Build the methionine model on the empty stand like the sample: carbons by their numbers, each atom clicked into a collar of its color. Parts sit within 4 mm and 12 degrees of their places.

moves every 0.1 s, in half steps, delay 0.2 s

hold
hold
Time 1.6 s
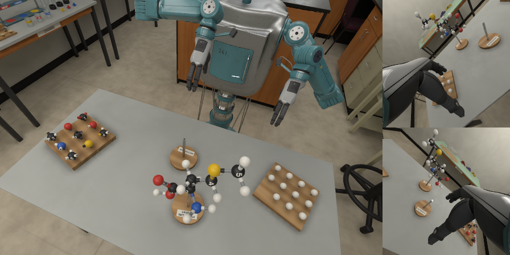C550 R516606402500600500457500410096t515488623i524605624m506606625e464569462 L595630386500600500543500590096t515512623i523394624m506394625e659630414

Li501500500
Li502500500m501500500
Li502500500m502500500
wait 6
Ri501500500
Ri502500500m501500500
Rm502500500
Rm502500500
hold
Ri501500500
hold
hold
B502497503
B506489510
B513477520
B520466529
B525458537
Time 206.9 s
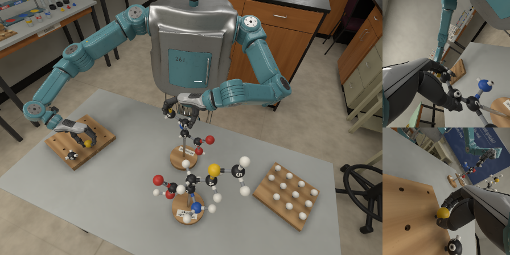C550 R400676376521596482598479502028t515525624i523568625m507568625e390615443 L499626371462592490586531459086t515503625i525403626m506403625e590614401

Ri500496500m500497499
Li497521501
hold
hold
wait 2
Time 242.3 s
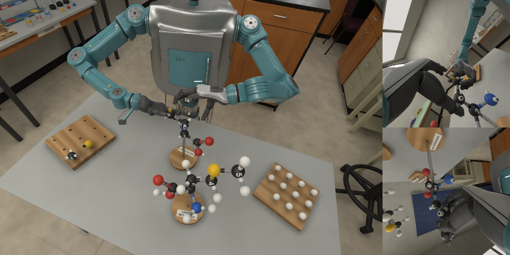C550 R491625373566462435573552544042t514517624i525574626m506575626e391620445 L509615372446584493583553482096t515511623i524395624m507395626e603618408

R471512524501506498500t501500500 L488500506484508491500
R468512522502514497500m500499499 L489502505486508493500
R462510520505522493500 L491502503487508494500
R449506511507530493500 L492502502489506495500
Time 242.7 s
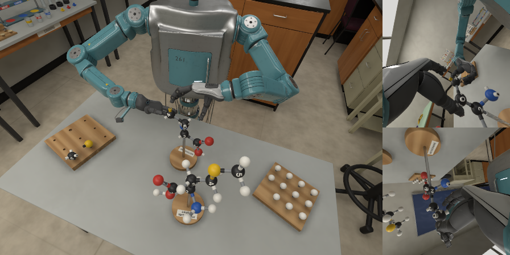C550 R486627377565462434574552543044t514518624i524576625m506576626e388621451 L506615373450585486584545471096t515511623i524395624m507395626e601617406

R435500499510538490500 L493504503489506495500
R419494480512546489500 L494506501489506495500
R404490463517554490500 L493506500491504496500
R392490452521556490500 L493506500492504497500
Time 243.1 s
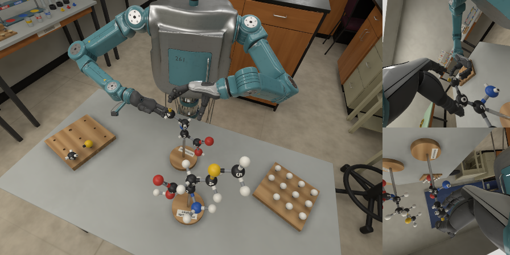C550 R475628379548463420584546529043t515518624i524576626m506575625e384623464 L505616373452586481584539463096t515511623i524395624m507395626e599615405

R383494448524556490500 L494508498492504497500
R376500448526554491500 L493512495
R372506450527554492500 L492514497
R369514458532552493500 L494510498
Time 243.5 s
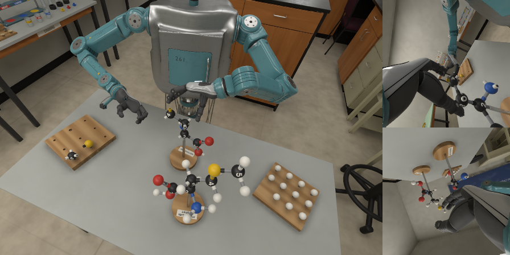C550 R452627370511474404593538500043t515518624i524576626m506575625e382623474 L503617373454586477584534458096t515511623i524395624m507395626e598615404

R370522466537550492500e482458497
R374528478540546491500 Le504494498
R380534490541544490500 L500500500
R390540501544540489500
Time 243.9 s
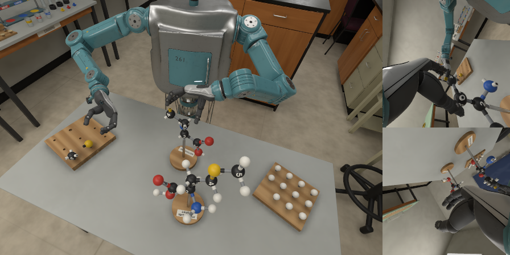C550 R423631361474497404590536474043t515518624i524576626m506575625e379615475 L502619372454586477584533458096t515511623i524395624m507395626e597616404

R402546512548536487500
R418546523550530484500
R434546532553526480500
R454542539553520476500
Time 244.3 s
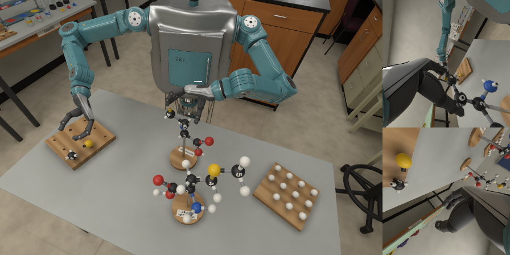C550 R399640362449528419583539461043t515518624i524576626m506575625e376606474 L502619372454586477584533457096t515511623i524395624m507395626e597615404

R474540541552516470500
R493532541552510468500
R508526537549504464500
R520518531545500460500
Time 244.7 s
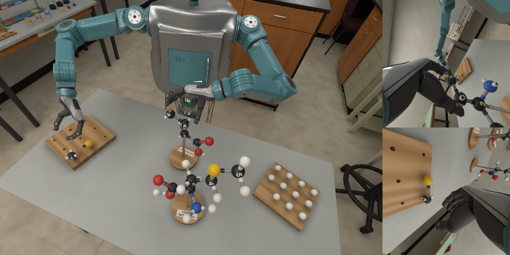C550 R388651370446563445584540463043t515518624i524576626m506575625e376603472 L502619372454586477584533458096t515511623i524395624m507395626e597615404

R528516522542494456500
R531516512536490455500
R530520502529488454500
R525530493522488462500
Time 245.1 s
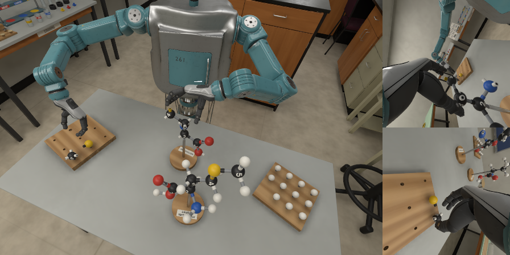C550 R392656378468590470593525474043t515518624i524576626m506575625e378607465 L502619372454586477584533458096t515511623i524395624m507395626e597615404

R518540488516488467500
R512548489510490475500
R507548490504494483500
R503532495
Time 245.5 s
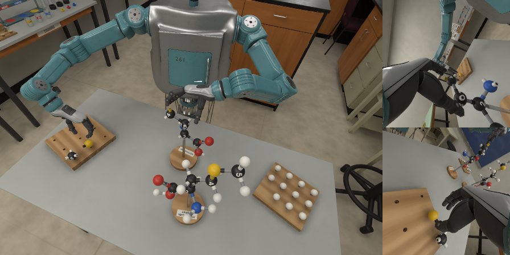C550 R399662378498599485599500486043t515518624i524576626m506575625e383614454 L502619372454586477584533458096t515511623i524395624m507395626e598615404

R501514498501500498500
hold
hold
hold
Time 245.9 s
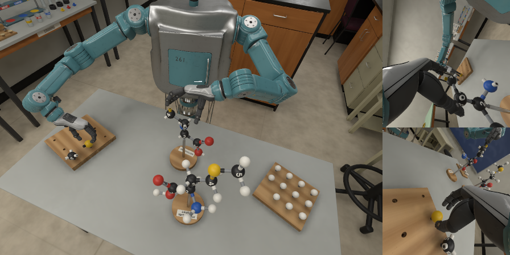C550 R400669376506599487599492489043t515518624i524576626m506575625e387618450 L502619372454586477584533458096t515511623i524395624m507395626e597615404

hold
hold
R497500501
hold
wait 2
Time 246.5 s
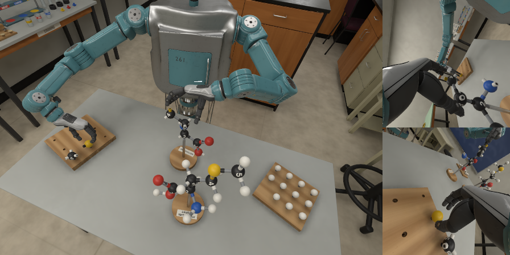C550 R400669376506599487599493488043t515518624i524576626m506575625e387618450 L502619372454586477584533458096t515511623i524395624m507395626e597615404

R500510500 L492512497498500496500
R500522500 L485524494
R499530497 L483530493498502496500
R501528496 L486526493
R502518497 L493516495500500500500
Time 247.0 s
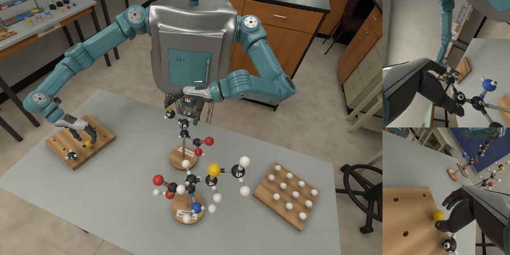C550 R400671377506599487599493488043t515518624i524576626m506575625e387619450 L501621372456586476585532457096t515511623i524395624m507395626e596616404

hold
L500500500
hold
hold
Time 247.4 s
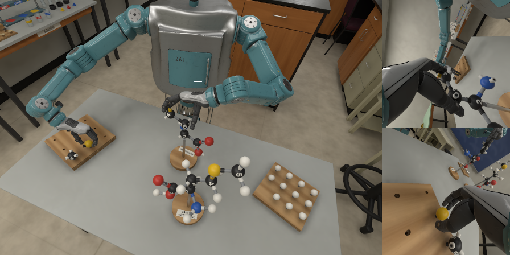C550 R400675376506599487599492488043t515518624i524576626m506575625e389620448 L499625371456587476585531457096t515511623i524395624m507395626e595617404

R500502500t500505501i500494500m500495501 L498502499t500491501i500505501m500505499
R500504500t500510501m500490501 L498504499i500511501m500510499
R500504500t500506500i500494500m500495500 Lt500492501i500508501m500511500
Rt500506500i500494500m500495500 Lt500498500i500499500m500501500
Rt500503499i500498500m500498499 Lt500492502i500500501m500500501
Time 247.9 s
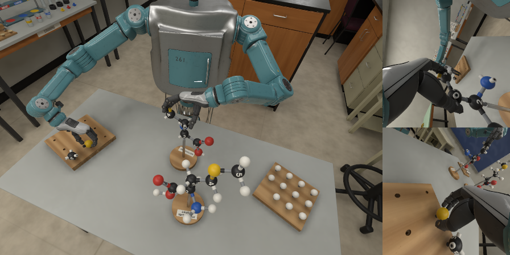C550 R400675376506599487599493488035t515522625i524571626m506571626e389620448 L499625371456587476585531457091t515506624i524400626m507399625e594618404

Rt500507498i500497499m500496498 Lt500489502i499503501m500502501
Rt500506498i500499499 Lm500504501
Rt500507499i500497499m500496499 L497500501m500505500
Li500504501
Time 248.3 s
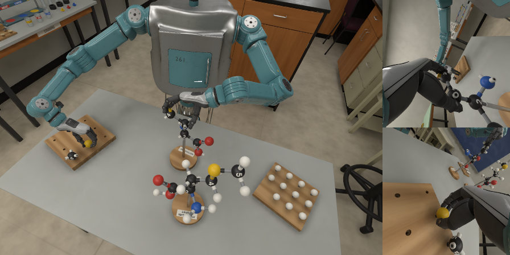C550 R400676376506599487599493488029t515524625i524568626m506568625e389620448 L499625371456587476585531457090t515504624i524400626m506399625e594618404

hold
hold
hold
hold
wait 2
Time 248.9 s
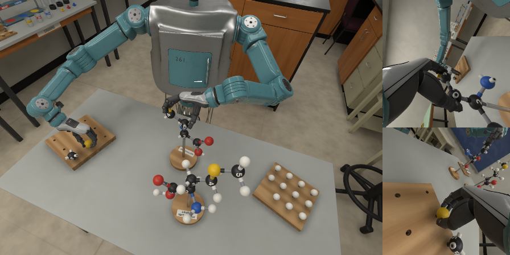C550 R400676376506599487599493488028t515525625i524568625m506568625e389620448 L499625371456587476585531457089t515504624i524400626m506400625e594618404

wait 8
Rt501507499i499497500
hold
hold
hold
hold
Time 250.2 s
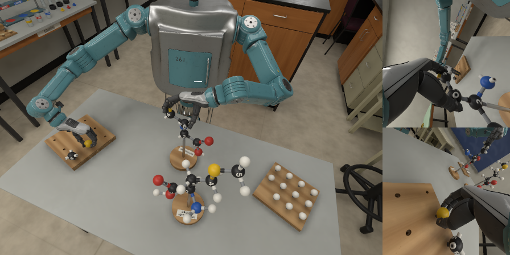C550 R400676376506599487599493488028t515525625i524568626m506568626e389620448 L499625371456587476585531457089t515504624i524400626m506400625e594618404

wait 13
Lm501504500
hold
hold
Li499503501
hold
hold
hold
hold
hold
hold
hold
Lm500504501
hold
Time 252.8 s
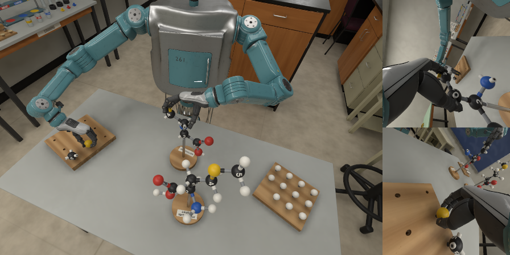C550 R400676376506599487599493488028t515525625i524568626m506568626e389620448 L499625371456587476585531457089t515504624i524400626m507400625e594618404

hold
hold
Lt499492501
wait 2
Lt500488501i499505500m501506500
Lt500474501i499512502m501513500
Lt501460498i499519502m500520499
Lt502457497i499520502m500521499
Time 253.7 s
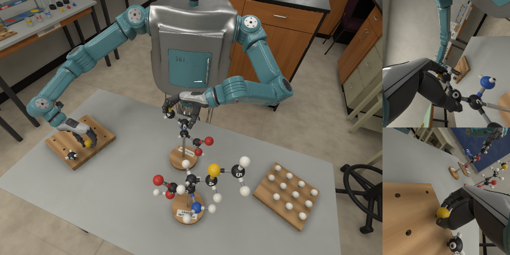C550 R400676376506599487599493488028t515525625i524568626m506568626e389620448 L499625371456587476585531457089t515504624i524401626m506400625e594618404

Lt502457497i498520502m500522499
Li498520502
hold
hold
hold
hold
hold
hold
hold
hold
hold
hold
hold
Li497520502
hold
hold
hold
hold
Lm501522499
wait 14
Lt503453494i497523501m501524498
Lt503449493i497525501m501526498
hold
Lt503449493i497525501
hold
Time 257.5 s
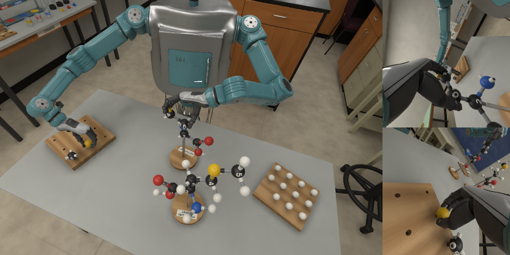C550 R400676376506599487599493488028t515525625i524568626m506568626e389620448 L499625371456587476585531457085t515502625i524402626m506401625e594617404

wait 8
Li497525501
hold
hold
hold
hold
hold
hold
hold
Lm502526498
hold
Rt499506499m500497500
hold
hold
hold
hold
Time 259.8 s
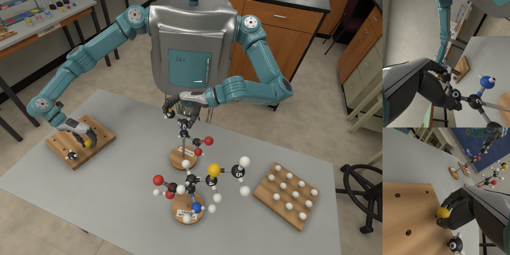C550 R400676376506599487599493488029t514525625i524568626m506569626e389620448 L499625371456587476585531457085t515502625i524403626m506402625e594617404

Rt501507499m500496499
hold
hold
hold
hold
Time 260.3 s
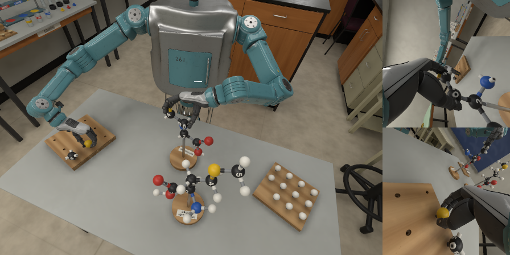C550 R400676376506599487599493488028t514525625i524568626m506568626e389620448 L499625371456587476585531457085t515502625i524403626m506402625e594617404

hold
Rt501506499m500497499
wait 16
R500498500 Lt503452494i497524501m501525498
R500476500 Lt501476500i498511501m501512500
R503448502502502501500 Lt500501500i500499500m500500501
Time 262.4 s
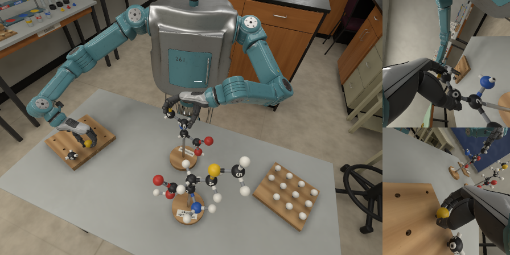C550 R400676376506599487599493488028t515525625i524568626m506568626e389620448 L499625371456587476585531457085t515502625i524403626m506402625e594617404

R516422509506504502500 Lm500499500
R531408514510506500500 Lt500501500i500498500m500498500
R551398521513508502500e479462517 Lt500500501i500498500m500498500
R568392525516510501500t501507498m500496498e480460511 Lt500501501i500497500m500497500
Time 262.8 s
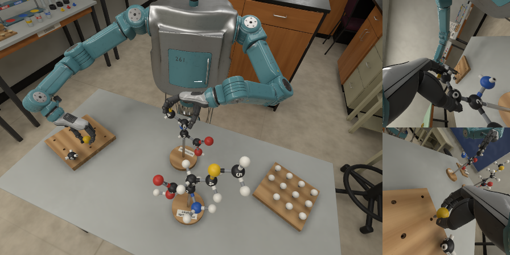C550 R401666377505599489599494487028t515525625i524568626m506568626e386617450 L499625371456587476585531457089t515505624i524401626m506401626e594618404

R581388527515512503500i499496498 Lt500505499i500496499m500495500
R588390527515512503500t502509498 Lt500505498
R594392526517514504500t501509498m500496499 L504492501i500497499
R597394526515514506500 L509484504t501502500
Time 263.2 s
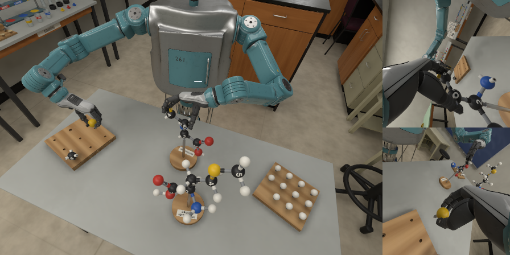C550 R414644382502600498598497479028t515525625i524568626m506568626e382609453 L499626371456587476585531457096t515508624i524398625m506397626e594618404

R599396525514516507500 L511480505
R601398523513518506500 L510482507
R602400522512520508500 L508482506
R604400521510520510500 L509482504
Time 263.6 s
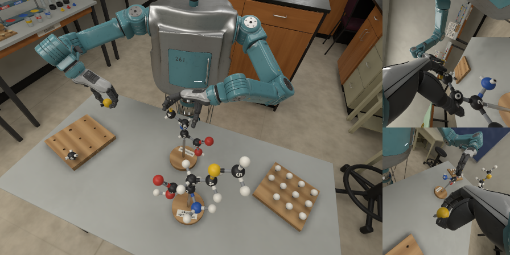C550 R434622387498600508595505470028t516525624i523568625m506568626e385604445 L500623371456587476585531457096t515512623i524395624m506395626e595617404

R606400520509522511500e557432425 L512484504501498506500
R607402518509526511500e565416431 L515488506502496511500
R610404517505530513500e571394442 L517490507503494514500
R612408514503534514500t500507499i500496500e576380458 L521490505503494514500e515510513
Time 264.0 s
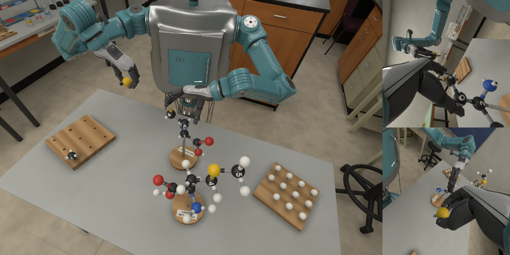C550 R455601392492598516589514457028t516525624i523568625m506568626e395593430 L502619372455586476584532457096t515512623i524395624m506395626e597615404

R611414509499542516500t499506499i500497500m500497499e585376472 L524492507503494517500e531520526
R608422502494548515500e592376486 L529496508504492522500e538524533
R594444490488552514500e584394502 L534496507505490525500
R574472478480554511500t500508498i499496499m500496499e569426506 L539496507505490528500
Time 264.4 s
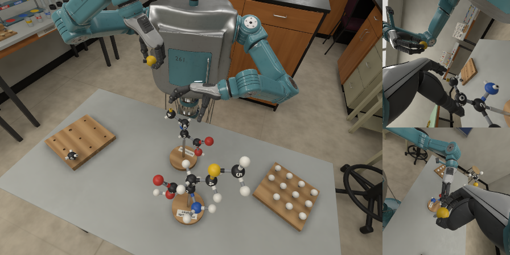C550 R478581395486597522574525437028t516525625i524568625m506568626e411569420 L506617374447581476582542462096t515512623i524395624m506395626e603619408

R546506461477554506500t501509498e547460503 L540498508506490531500
R524536448472552502500m500495499 L542500510507488532500
R502568438471548499500 L538502509507488529500
R488588436471544497500 L533502508506490526500
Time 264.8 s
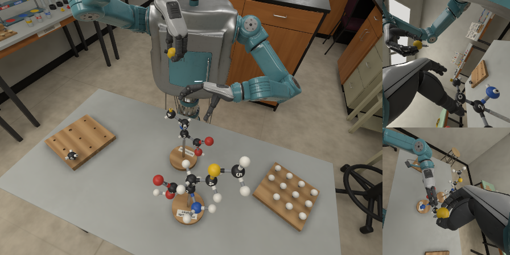C550 R494575390484597516542521412028t515525624i524568625m506568626e426552420 L513616375434570474575559469096t515512623i524395624m506395626e612626418

R482594446475534495500 L525502505504492522500
R482590463480522494500 L522502503504492519500
R486578478486514495500 L515502503505494518500
R492562490492508497500t500506499i500497500m500497499 L508502503504494515500
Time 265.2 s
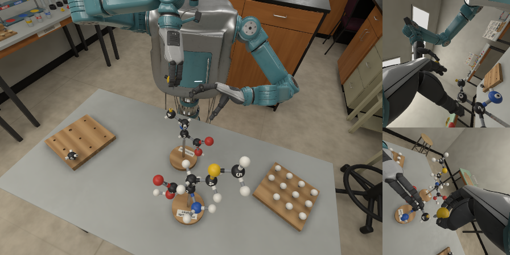C550 R493591377488599501513502401028t515525624i523568625m506568626e425557418 L520615377424558472564574477096t515512623i524395624m506395626e617633430

R498536496 L503502502502496508500
Ri500497499
hold
hold
